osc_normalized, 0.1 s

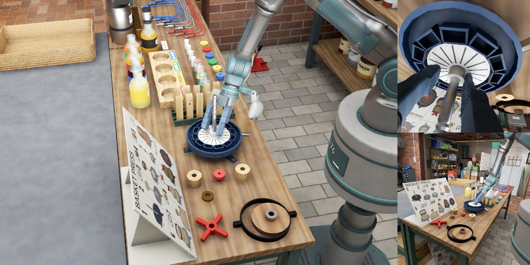R 534 -179 78, 33 44 -84, -80 60 0, 44. Camera 700 940 1034, -7 -76 -65, -100 9 -1

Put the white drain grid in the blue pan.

[-0.012, -0.007, 0.040, 0.000, 0.000, 0.000, 0.03]
